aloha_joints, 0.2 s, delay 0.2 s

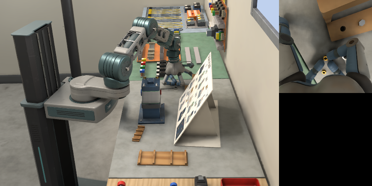R joints 6 -79 59 70 5 46 -150, 398 463 788, 8 7 -99, -77 -63 -10, 126, tips 0 -124 137, 17 0 126, 0 21 124, -17 0 126. Torso joints 587. Base. Camera 767 -1436 1713, -27 86 -44, 96 27 -5
[0.112, -1.379, 1.036, 1.219, 0.083, 0.798, -2.626, 0.79, 0.000, -0.124, 0.137, 0.017, 0.000, 0.126, 0.000, 0.021, 0.124, -0.017, 0.000, 0.126, 0.587, 0.000, 0.000, 0.000]

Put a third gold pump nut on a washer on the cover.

[0.111, -1.378, 1.037, 1.217, 0.083, 0.798, -2.626, 0.78, 0.000, -0.126, 0.135, 0.007, 0.000, 0.129, 0.000, 0.021, 0.125, -0.007, 0.000, 0.129, 0.587, 0.000, 0.000, 0.000]
